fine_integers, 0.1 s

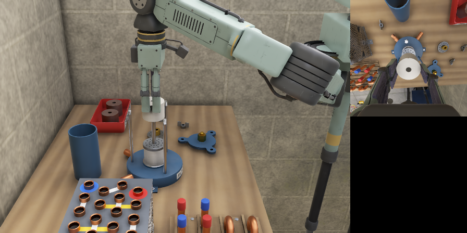R 674 133 208, 0 0 -100, -2 -100 0, 54. Base. Camera 564 933 568, 6 -89 -45, -100 -7 0
67404,13259,20765,31394,-267,-22,5397,0,0,0

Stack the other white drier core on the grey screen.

67404,13259,20265,31404,-261,-21,4835,-9,-18,1
